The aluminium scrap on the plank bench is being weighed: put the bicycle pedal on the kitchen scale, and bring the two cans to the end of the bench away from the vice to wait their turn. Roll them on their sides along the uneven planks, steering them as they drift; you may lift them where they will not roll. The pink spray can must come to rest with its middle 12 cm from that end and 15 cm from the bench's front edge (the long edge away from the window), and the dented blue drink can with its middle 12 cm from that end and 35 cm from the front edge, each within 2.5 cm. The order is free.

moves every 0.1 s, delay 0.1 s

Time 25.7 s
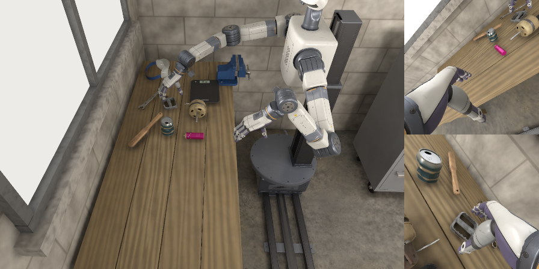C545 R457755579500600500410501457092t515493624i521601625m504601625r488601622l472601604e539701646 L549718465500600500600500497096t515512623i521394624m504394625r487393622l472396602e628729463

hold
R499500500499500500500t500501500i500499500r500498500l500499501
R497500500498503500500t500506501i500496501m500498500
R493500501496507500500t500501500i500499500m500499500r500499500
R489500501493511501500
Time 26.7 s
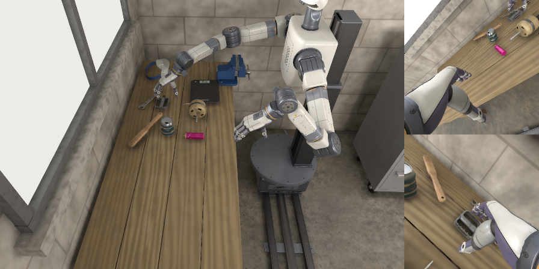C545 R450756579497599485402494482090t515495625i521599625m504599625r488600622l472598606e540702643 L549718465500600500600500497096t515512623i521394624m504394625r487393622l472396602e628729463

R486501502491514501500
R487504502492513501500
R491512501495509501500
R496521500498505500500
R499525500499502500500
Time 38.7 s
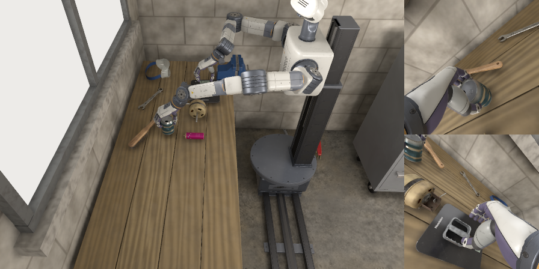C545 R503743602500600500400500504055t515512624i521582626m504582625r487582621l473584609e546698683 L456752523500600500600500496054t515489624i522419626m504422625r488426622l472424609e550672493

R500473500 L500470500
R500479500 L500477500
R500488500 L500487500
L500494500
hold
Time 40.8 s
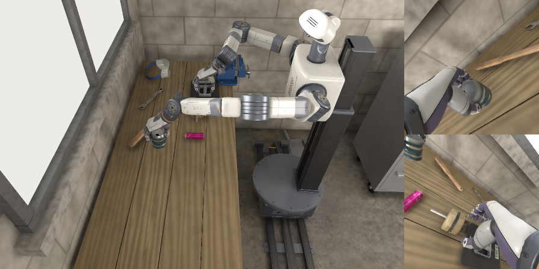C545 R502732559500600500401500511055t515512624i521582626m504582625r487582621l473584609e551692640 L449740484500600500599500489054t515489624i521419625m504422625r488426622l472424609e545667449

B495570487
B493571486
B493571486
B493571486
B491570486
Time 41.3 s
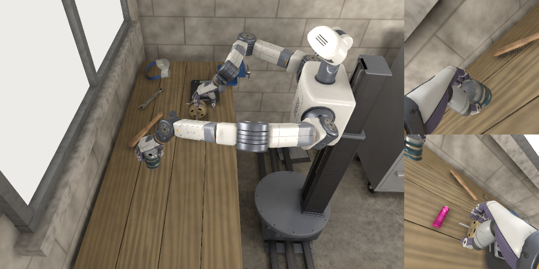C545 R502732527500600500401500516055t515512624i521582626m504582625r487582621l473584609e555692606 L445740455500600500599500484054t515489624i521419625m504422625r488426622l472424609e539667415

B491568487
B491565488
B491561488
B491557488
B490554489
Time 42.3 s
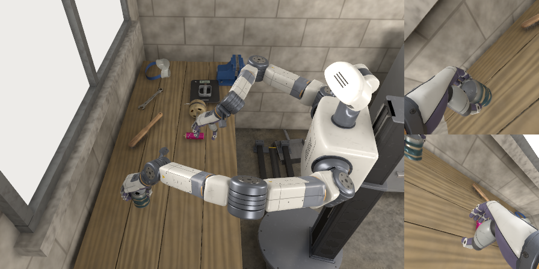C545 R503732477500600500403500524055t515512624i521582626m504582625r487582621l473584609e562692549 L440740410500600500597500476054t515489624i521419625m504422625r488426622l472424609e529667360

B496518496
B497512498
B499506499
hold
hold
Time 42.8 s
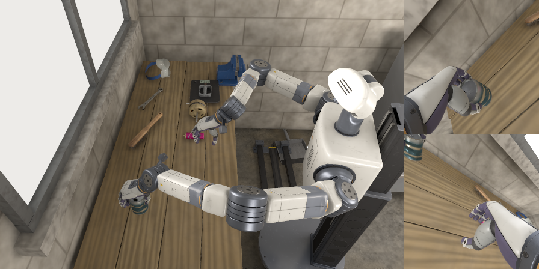C545 R503732471500600500403500525055t515512624i521582626m504582625r487582621l473584609e563692540 L440740404500600500597500475054t515489624i521419625m504422625r488426622l472424609e528667352

hold
hold
hold
hold
hold
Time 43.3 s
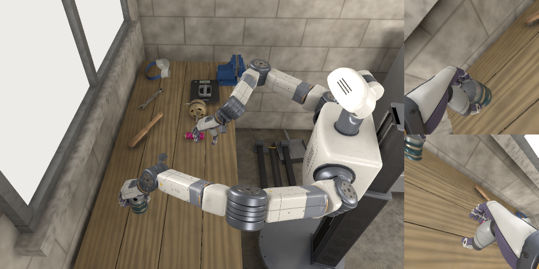C545 R503732471500600500403500525055t515512624i521582626m504582625r487582621l473584609e563692540 L440740404500600500597500475054t515489624i521419625m504422625r488426622l472424609e528667352

L504502489500497500500
L508504475500493500500
L513505462500489500500t499488499
L515508455500487500500
L515516456500489500500
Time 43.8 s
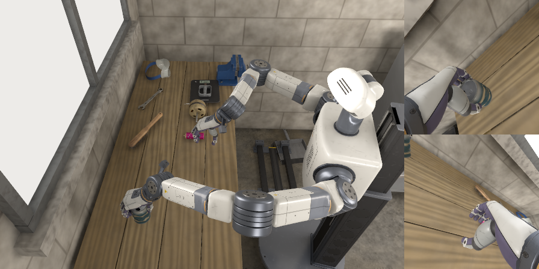C545 R503732471500600500403500525055t515512624i521582626m504582625r487582621l473584609e563692540 L444742393500600500599500486054t515489624i521419625m504422625r488426622l472424609e531665347

L512524463500492500500
L508526475
L505523486
L502517494
L501511498
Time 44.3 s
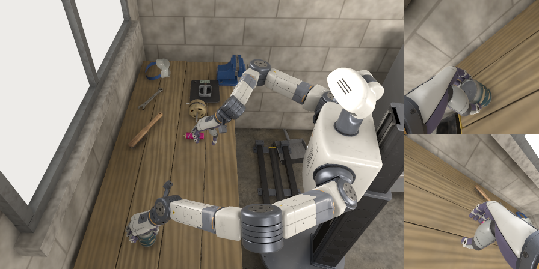C545 R503732471500600500403500525055t515512624i521582626m504582625r487582621l473584609e563692540 L449754378500600500600500496054t514489624i521419625m504422625r488426622l472424609e536666338

L500505500t502488499m501505499
hold
L500500501500499500500
hold
L500500500
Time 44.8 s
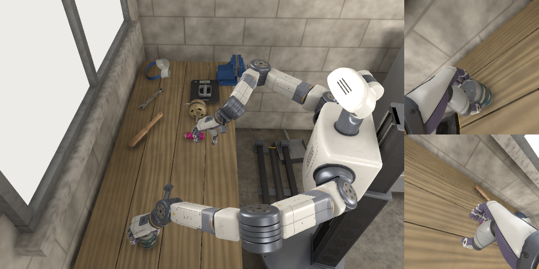C545 R503732471500600500403500525055t515512624i521582626m504582625r487582621l473584609e563692540 L449756378500600500600500497054t515489624i521419625m505422625r488426622l472424609e535667338

Lt500491500i499505500m500503500
Lt500497500i500502500m500501500
Lt500501500i500499500m500499500r500499500l500499500
Lt500503500i500497500m500497500r500496500l500496500
Lt500505500i500495500m500495500r500494500l500494500
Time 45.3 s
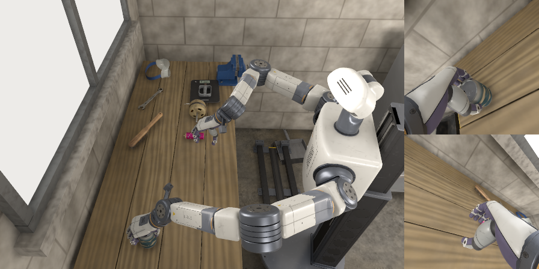C545 R503732471500600500403500525055t515512624i521582626m504582625r487582621l473584609e563692540 L449756378500600500600500497057t515491625i521417625m504421625r488426622l472423609e535667338

Lt500510500i500489500m500487500r500483500l501486499
Lt500507500i500492500m500489500r500484500
Li500496500
Ll500497499
Ll500497499
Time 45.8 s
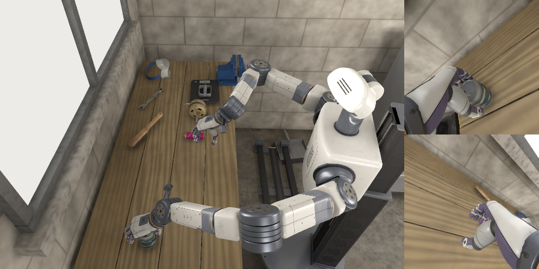C545 R503732471500600500403500525055t515512624i521582626m504582625r487582621l473584609e563692540 L449756378500600500600500497077t515499625i521407625m504408625r488407622l473408608e535667338

hold
Lt500499500
hold
R500500502t500505500i500495500m500495500r500495500l500495500 L500498500
R497502512500499500500 L500489500
R495504524500497500500t500505500i500495500m500495500r500495500l500495500 L500477500
R492505537500495500500t500500499i500499500m500499500r500496500l500497500 L500468501
R490506546500494500500t500505499i500497499m500498499 L503465500t500495500i500505500m500506500r500506500l500505502
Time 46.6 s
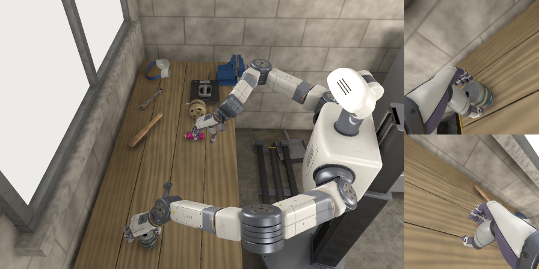C545 R501733476500600500403500523046t515516625i521577626m504577625r487577622l473579609e565693544 L449751378500600500600500497076t515499625i521407625m504408625r488407622l473406607e536665337

R489507550500494500500t500503500i500498500m500498500 L514471497504499500500t500489500i500512500m500512500r500512500l500511502
R489507551500494500500t500507500i500496500m500498500l500499500 L527480493508497500500t500489500i500511500m500512500r500512500l500511501
R489507549500493500500t500499500i500501500m500501500 L539490488510495500500t500490500i500511500m500512500r500512500l500511500
R489508548500494501500t500499500i500501500m500499500 L547498487512495500500t500490500i500510500m500505500r500505500l500509500
R489515547500495501500i500501500 L551506487514495500500t500492500i500505500m500505500r500505500l500505500
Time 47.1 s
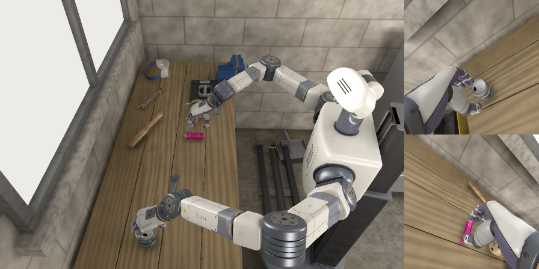C545 R495736501501600500401501512038t515522624i521573625m504575625r487575622l473577609e579697557 L459738376499600509600501501051t515487625i521420626m504421625r488421622l473419609e548661326

R490522543500495500500m500499500 L550511488514495500500t500497500i500504500m500504500r500504500l500503500
R493529531 L543516490512495500500t500501500m500501500
R495532521 L536519491510496500500t500496499i500504499m500501499
R496530514 L531519492508496500500t500499500i500501500m500501500
R498522509 L526518495507497500500t500495499i500502500m500502500e533596481
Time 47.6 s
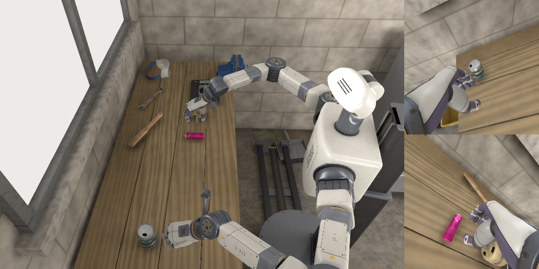C545 R491748520500600500400500505040t515520624i521575625m504574625r487575622l472577609e587703562 L483744371495595531599502510038t515480624i521428625m504426625r488427622l473425609e570682303

R499514505501499500500 L522516497506498500500t500500501i500499500m500501500e528590495
R499511504 L521517494505498499500t500501500e529568501
R499510503 L520517494505498499500t500501500e529549504
R500507502 L519525495505498500500e530541506
L515530496504498500500
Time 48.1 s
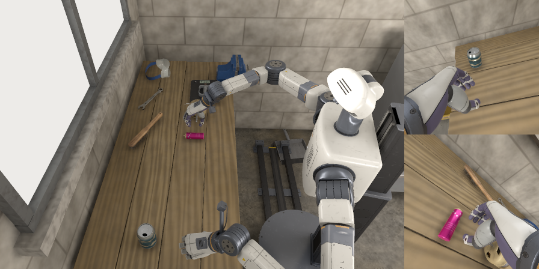C545 R490757524500600500400500504040t515520624i521575625m504574625r487575622l472577609e588706562 L495752369493591541599500515036t515479624i521428625m504428625r488427622l473425609e586722300

L509530498
L503524499501500500500
L500514500
L500505500
hold
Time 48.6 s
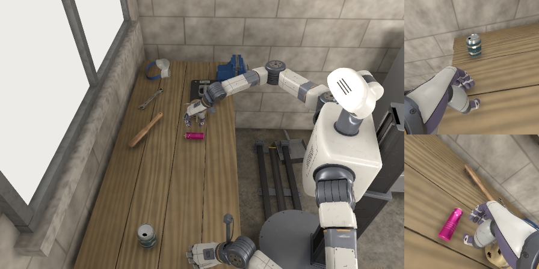C545 R490758524500600500400500504040t515520624i521575625m504574625r487575622l472577609e588707562 L499765368492589545599500517035t515478624i521428625m504428625r488427622l473425609e595733302

hold
R500510499
R500521499
R500525499
R500522499
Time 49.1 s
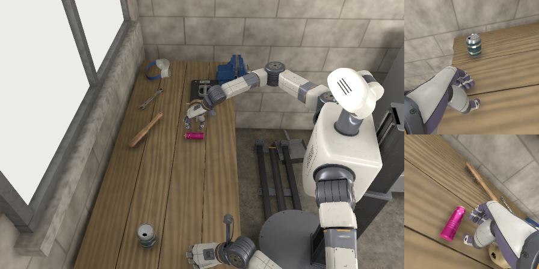C545 R490763523500600500400500504040t515520624i521575625m504574625r487575622l472577609e587708562 L499765368492589545599500517035t515478624i521428625m504428625r488427622l473425609e595733302

R500513500
hold
R500500500
hold
R500498496
R501489479
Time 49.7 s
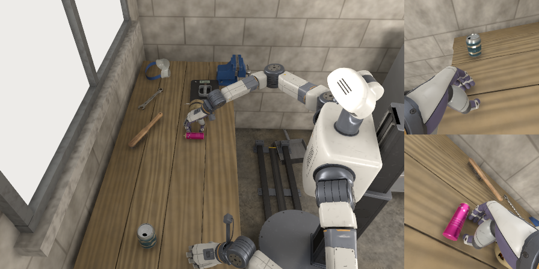C545 R490767523500600500400500504040t515520624i521575625m504574625r487575622l472577609e587711561 L499765368492589545599500517035t515478624i521428625m504428625r488427622l473425609e595733302

R501479459
R502474448
R502476448500500500500
R502485456
R502495464
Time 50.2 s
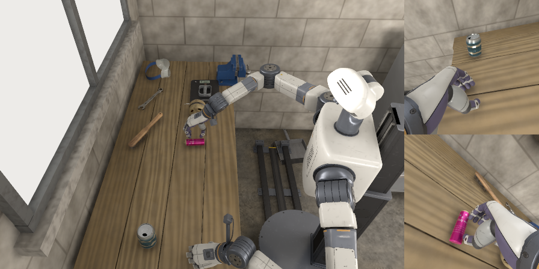C545 R491758504500600500400500504040t515520624i521575625m504574625r487575622l472577609e579708557 L499765368492589545599500517035t515478624i521428625m504428625r488427622l473425609e595733302

R501500469
R501501470
R501501472
R502500474
R502500475
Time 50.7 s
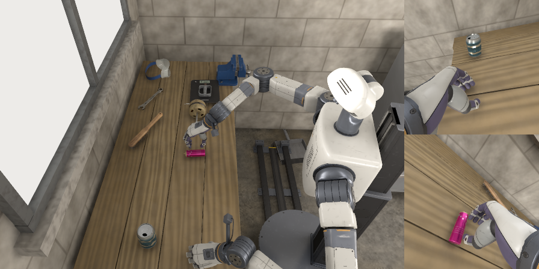C545 R492757486500600500400500504040t515520624i521575625m504574625r487575622l472577609e571708549 L499765368492589545599500517035t515478624i521428625m504428625r488427622l473425609e595733302

R501500476
R500501478
R500500479
R501500481
R501500482
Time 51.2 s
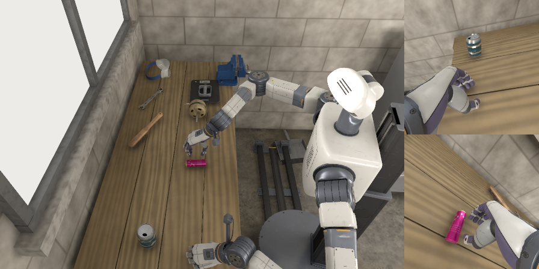C545 R493757474500600500400500504040t515520624i521575625m504574625r487575622l472577609e565709542 L499765368492589545599500517035t515478624i521428625m504428625r488427622l473425609e595733302

R501501483
R501500484
R501500486
R501500488
R500500489
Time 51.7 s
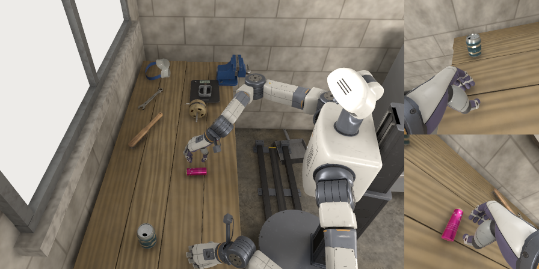C545 R493757465500600500400500504040t515520624i521575625m504574625r487575622l472577609e560709537 L499765368492589545599500517035t515478624i521428625m504428625r488427622l473425609e595733302

R500500490
R500500491
R501500492
R500500495
R500500496
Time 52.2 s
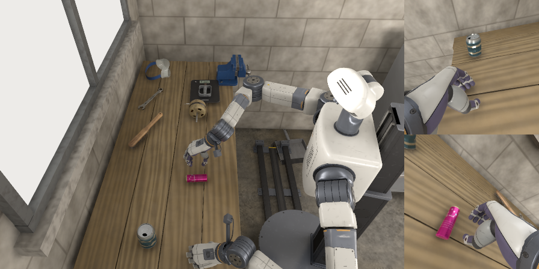C545 R494757460500600500400500504040t515520624i521575625m504574625r487575622l472577609e558709533 L499765368492589545599500517035t515478624i521428625m504428625r488427622l473425609e595733302

R500500497
R500500498
R500500499
hold
hold
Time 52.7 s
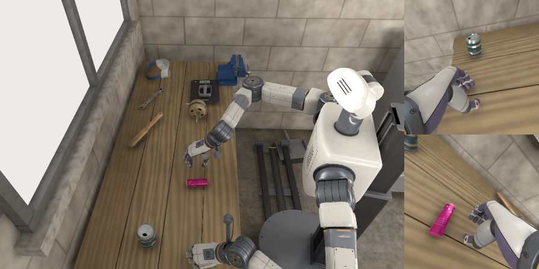C545 R494757459500600500400500504040t515520624i521575625m504574625r487575622l472577609e558709532 L499765368492589545599500517035t515478624i521428625m504428625r488427622l473425609e595733302

hold
hold
hold
hold
hold
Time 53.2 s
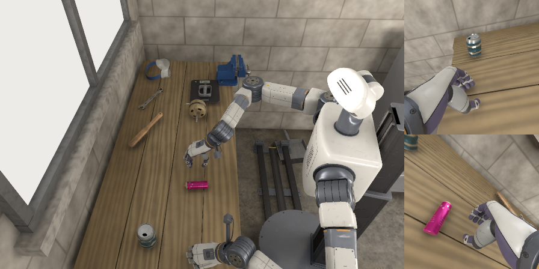C545 R494757459500600500400500504040t515520624i521575625m504574625r487575622l472577609e558709532 L499765368492589545599500517035t515478624i521428625m504428625r488427622l473425609e595733302

hold
R500500498
R500502488
R500505477
R500512474
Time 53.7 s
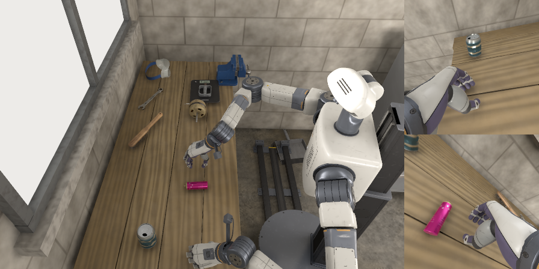C545 R494757457500600500400500504040t515520624i521575625m504574625r487575622l472577609e557709531 L499765368492589545599500517035t515478624i521428625m504428625r488427622l473425609e595733302

R499518479
R500522489
R500521497
R500514500
hold
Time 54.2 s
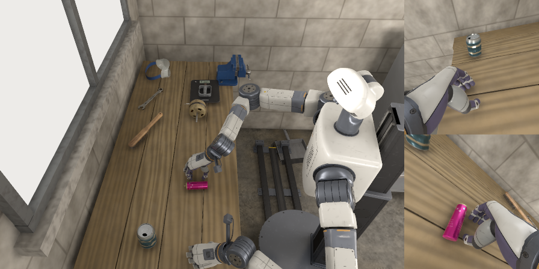C545 R494766448500600500400500504040t515520624i521575625m504574625r487575622l472577609e554714523 L499765368492589545599500517035t515478624i521428625m504428625r488427622l473425609e595733302

hold
hold
R501489478
R502478455
R503472443
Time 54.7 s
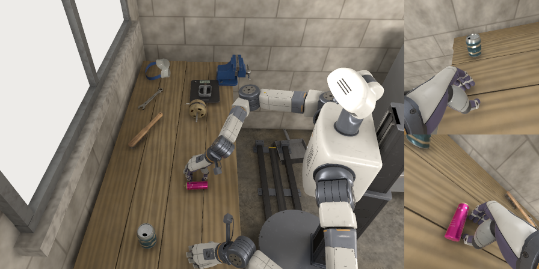C545 R494766445500600500400500505040t515520624i521575625m504574625r487575622l472577609e553714521 L499765369492589545599500517035t515478624i521428625m504428625r488427622l473425609e595733302

R503472446
R503475463
R502478481
R500481495
R500483501e499485501
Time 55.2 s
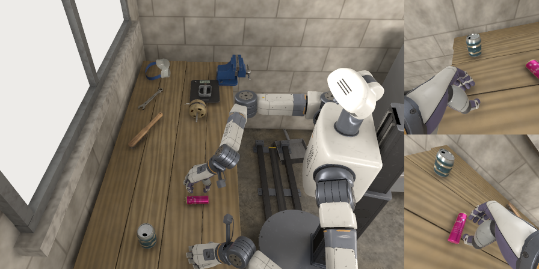C545 R496753423500600500400500505040t515520624i521575625m504574625r487575622l472577609e546707502 L499765368492589545599500517035t515478624i521428625m504428625r488427622l473425609e595733302

R499486506e500480506
R499487508
R500489510
R500491511
R499493510
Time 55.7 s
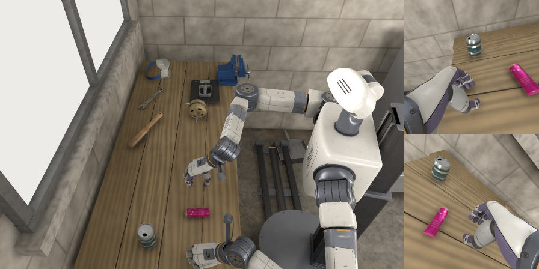C545 R496745426500600500400500504040t515520624i521575625m504574625r487575622l472577609e546699505 L499765368492589545599500517035t515478624i521428625m504428625r488427622l473425609e595733302

R499495508
R500497506
R500498504
hold
hold
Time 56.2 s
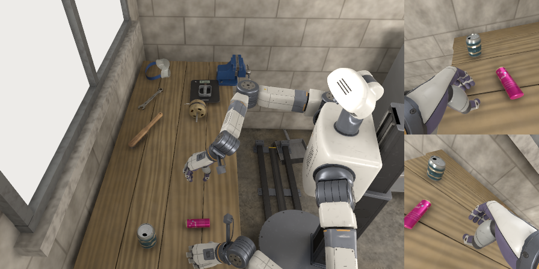C545 R495743430500600500400500504040t515520624i521575625m504574625r487575622l472577609e547698508 L499765368492589545599500517035t515478624i521428625m504428625r488427622l473425609e595733302

hold
hold
hold
hold
hold
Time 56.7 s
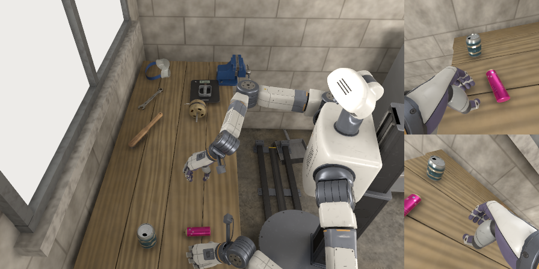C545 R495742430500600500400500504040t515520624i521575625m504574625r487575622l472577609e547698508 L499765368492589545599500517035t515478624i521428625m504428625r488427622l473425609e595733302

hold
hold
hold
hold
hold
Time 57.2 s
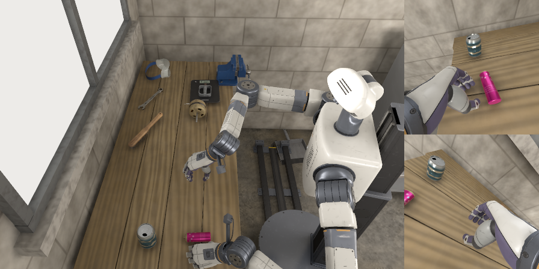C545 R495742430500600500400500504040t515520624i521575625m504574625r487575622l472577609e547698508 L499765368492589545599500517035t515478624i521428625m504428625r488427622l473425609e595733302

hold
hold
hold
hold
hold
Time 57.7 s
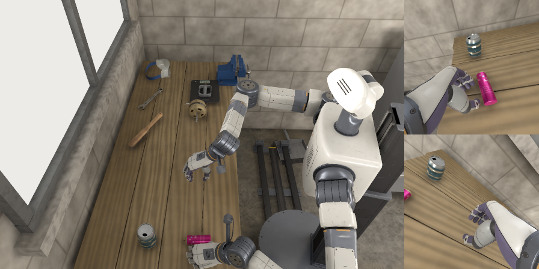C545 R495742430500600500400500504040t515520624i521575625m504574625r487575622l472577609e547698508 L499765368492589545599500517035t515478624i521428625m504428625r488427622l473425609e595733302

R500500498499499500500 L500499499
R499504488497498500500 L500493491
R499509476494497500500 L500486481
R499513463490496500500 L501474474
R499515455488495500500 L502463472
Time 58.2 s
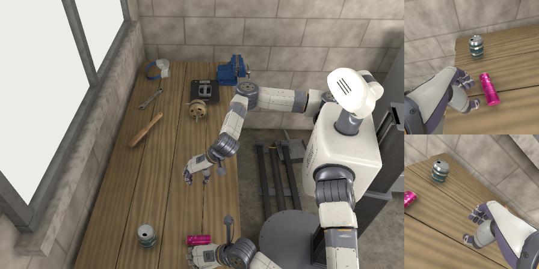C545 R495744425500600496400500502040t515520624i521575625m504574625r487575622l472577609e547700506 L499762365492589545599500517035t515478624i521428625m504428625r488427622l473425609e597733302

R498517452487494500500 L503457472
R498517451486494500500 L503458473
R498518451486494500500e499515475 L502466477
R498518453487494500500e500512475 L501476484
R499521465490496500500 L501488492
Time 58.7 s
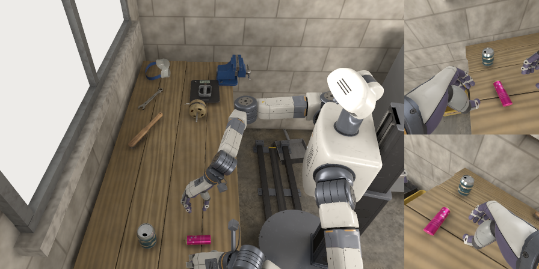C545 R495753399503596473400501491040t515520624i521575625m504574625r487575622l472577609e546709493 L501742350492589545599500517035t515478624i521428625m504428625r488427622l473425609e599732301

R499525478493497500500
R499526490 L500500500
R500523497
R501514500
hold
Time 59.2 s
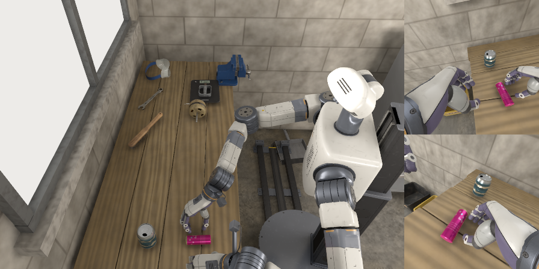C545 R494765387505593463401500486040t515520624i521575625m504574625r487575622l472577609e547717487 L501739348492589545599500517035t515478624i521428625m504428625r488427622l473425609e599731301

hold
hold
hold
R501500495r500501500
R502500490
R502500489
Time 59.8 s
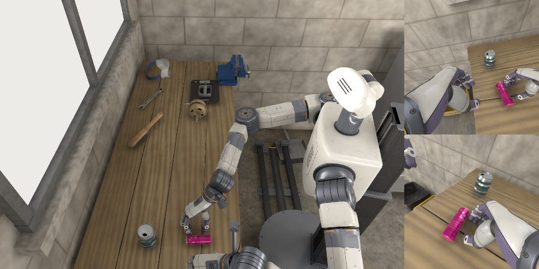C545 R495766386505593463401500486040t515520624i521575625m504574625r487575621l472577609e547718486 L501739348492589545599500517035t515478624i521428625m504428625r488427622l473425609e599731301

R501500492
R501500495
R502500495
R501500495
R501499496
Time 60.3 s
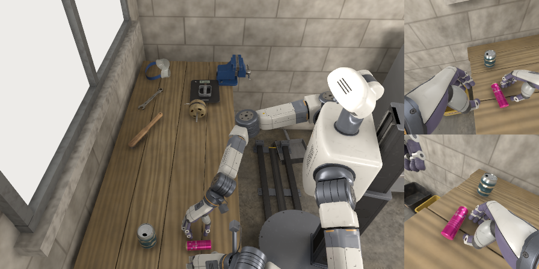C545 R496766382505593463401500486040t515520624i521575625m504574625r487575621l472577609e547718482 L501739348492589545599500517035t515478624i521428625m504428625r488427622l473425609e599731301

R499496503
R498490511
R496482517
R495473519
R495467521
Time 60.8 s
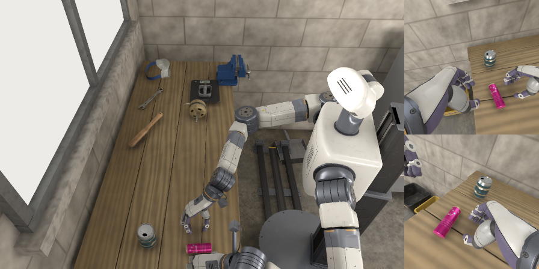C545 R495760387505593463401500486040t515520624i521575625m504574625r487575621l472577609e547715485 L501739348492589545599500517035t515478624i521428625m504428625r488427622l473425609e599731301

R495465521
R496467519
R496472517e499475516
R497479513e499476511
R498485508
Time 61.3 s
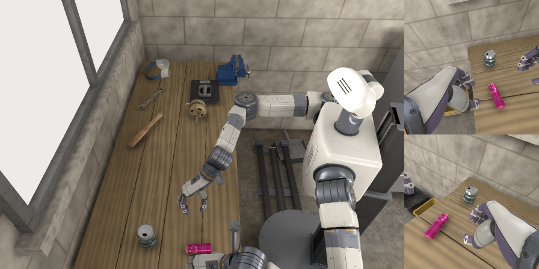C545 R492744397505593463401500486040t515520624i521575625m504574625r487575621l472577609e545705495 L501739348492589545599500517035t515478624i521428625m504428625r488427622l473425609e599731301

R499492504
hold
hold
L499508504
L497518509
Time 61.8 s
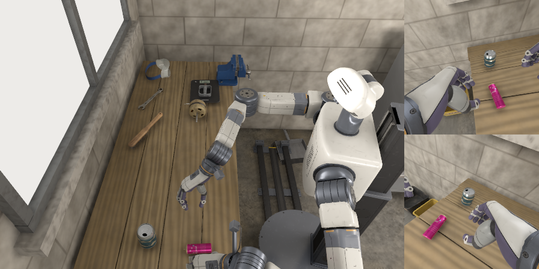C545 R492741398505593463401500486040t515520624i521575625m504574625r487575621l472577609e545701497 L501739348492589545599500517035t515478624i521428625m504428625r488427622l473425609e599731301

L495529514e502500500
L494536517e501499499
L495537517
L496534515
L497529511
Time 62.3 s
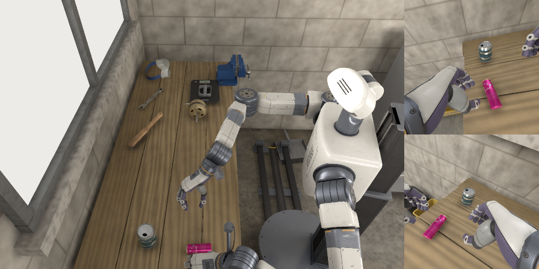C545 R492741398505593463401500486040t515520624i521575625m504574625r487575621l472577609e545701497 L499756356493589545599500516035t515478624i521428625m504428625r488427622l473425609e599731301

L499525508
L500516506
L500508505
L500503505
L500501506
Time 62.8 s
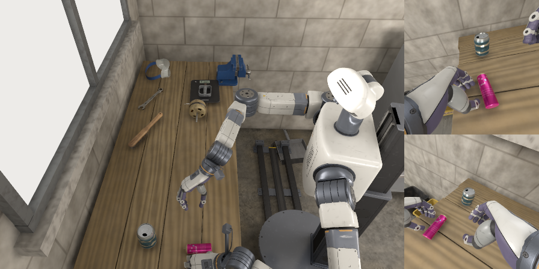C545 R492741398505593463401500486040t515520624i521575625m504574625r487575621l472577609e545701497 L498765360493589545599500517035t515478624i521428625m504428625r488427622l473425609e598733302

L499500506
L499500506
L500499506
L500500506
L500500506
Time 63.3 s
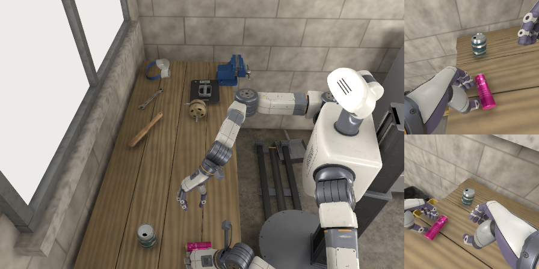C545 R492741398505593463401500486040t515520624i521575625m504574625r487575621l472577609e545701497 L498765363492589545599500517035t515478624i521428625m504428625r488427622l473425609e596733302

L499500506
L500500506
L500499504
L500493495
L501486486
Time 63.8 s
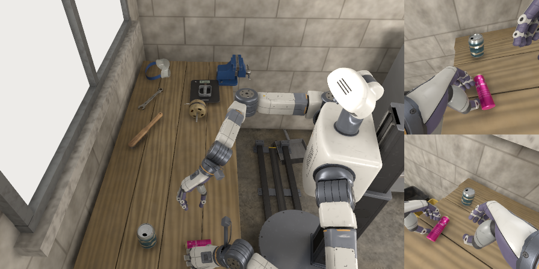C545 R492741398505593463401500486040t515520624i521575625m504574625r487575621l472577609e545701497 L498765366492589545599500517035t515478624i521428625m504428625r488427622l473425609e594732302

L502473482
L503461482e504492497
L503456483
L503457485
L503467489
